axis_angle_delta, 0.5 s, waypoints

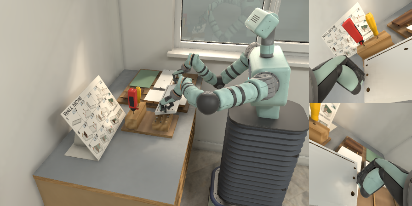R 524 -141 138, 0 13 -99, 94 -35 -4, 0, tips 18 37 67, 16 40 105, 5 37 63. L 525 189 138, 0 -13 -99, -94 -34 4, 0, tips 18 -37 68, 14 -40 105, 5 -36 62. Base. Camera 278 1330 912, 22 -82 -52, -97 -25 -2

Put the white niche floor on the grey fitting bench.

right position: -0.1 0.5 0.1; rotation: 0.85 -0.09 0.52 0.5; thumb: 0.0 0.0 0.0; index: 0.1 -0.9 -0.4; middle: 0.0 0.0 0.0
left position: -0.1 -0.4 0.2; rotation: -0.90 -0.03 -0.43 0.5; thumb: 0.0 -0.1 0.0; index: 0.2 1.1 -0.4; middle: 0.0 0.0 0.1
base: -0.3 1.8 0.0
